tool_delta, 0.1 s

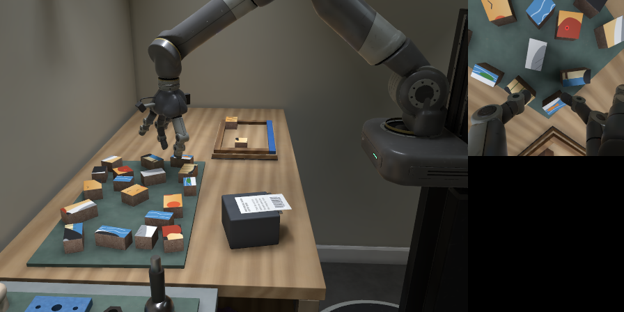R -184 432 1161, -3 100 4, -61 -5 79, 56, tips 0 -41 176, 30 125 157, 0 38 178, -30 120 161. Base. Camera 527, 0 37 93, 100 0 0

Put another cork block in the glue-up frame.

R553468502501501489501t500500500i500499500m500500500r500504496 B500500500
